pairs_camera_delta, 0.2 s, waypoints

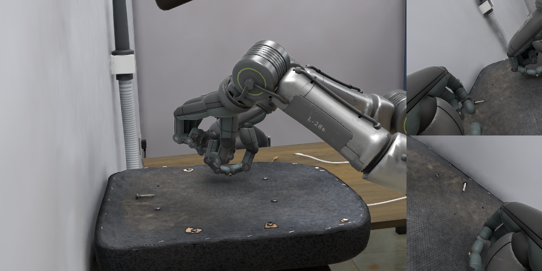R 56 86 1436, -1 97 23, -100 0 -3, 0, tips 21 47 127, 23 63 129, 8 53 79, -12 50 70, -25 48 64. L 3 44 1230, -13 90 42, 65 39 -65, 6, tips 21 -39 128, 22 -73 130, 7 -52 88, -12 -48 78, -25 -46 70. Camera 672, -4 -97 -23

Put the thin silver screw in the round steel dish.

R: position x=-1 y=-7 z=-1 thumb thumb_x=+0 thumb_y=+1 thumb_z=-1 index index_x=+0 index_y=+0 index_z=+0 middle middle_x=+0 middle_y=+0 middle_z=+1 ring ring_x=+0 ring_y=+0 ring_z=+1 little little_x=+0 little_y=+0 little_z=+0 | L: position x=+0 y=+0 z=+0 thumb thumb_x=+0 thumb_y=-1 thumb_z=+0 index index_x=+0 index_y=+0 index_z=+0 middle middle_x=+0 middle_y=+0 middle_z=+0 ring ring_x=+0 ring_y=+0 ring_z=+0 little little_x=+0 little_y=+0 little_z=+0
